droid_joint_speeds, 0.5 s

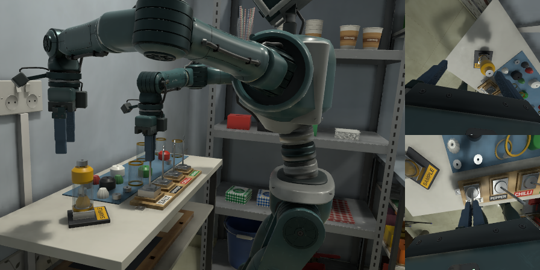R joints 87 -11 -94 77 -92 86 -96, 377 149 136, -1 0 -100, 7 -100 0, 5. L joints 113 65 -115 93 -81 86 -123, 468 386 212, 0 0 -100, 51 -86 0, 110. Torso joints 462. Base. Camera -21 978 369, 28 -94 -18, -96 -29 5

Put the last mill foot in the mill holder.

[-0.03, 0.00, -0.03, -0.01, -0.02, -0.03, -0.01, 1.00, 0.00, 0.00, 0.00, 0.00, 0.00, 0.00, 0.00, 0.00, 0.000, 0.000, 0.000, 0.000]
